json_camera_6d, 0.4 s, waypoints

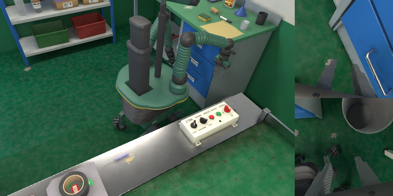R 520 -173 1673, -3 69 72, 62 58 -53, 49. L 272 -315 2243, 31 44 84, 95 -4 -32, 33. Base. Camera 1567, 3 -70 -72
{"right": {"position": [0.520, -0.173, 1.673], "rotation": [0.783, -0.431, 0.449, 0.622, 0.579, -0.527], "gripper": 0.049}, "left": {"position": [0.272, -0.315, 2.243], "rotation": [0.107, -0.897, 0.430, 0.946, -0.042, -0.322], "gripper": 0.033}, "base": [0.000, 0.000, 0.000]}

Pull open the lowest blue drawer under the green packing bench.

{"right": {"position": [0.584, -0.181, 1.525], "rotation": [0.783, -0.426, 0.453, 0.621, 0.574, -0.534], "gripper": 0.049}, "left": {"position": [0.312, -0.271, 2.230], "rotation": [-0.312, -0.805, 0.504, 0.794, -0.512, -0.327], "gripper": 0.033}, "base": [0.000, 0.000, 0.000]}
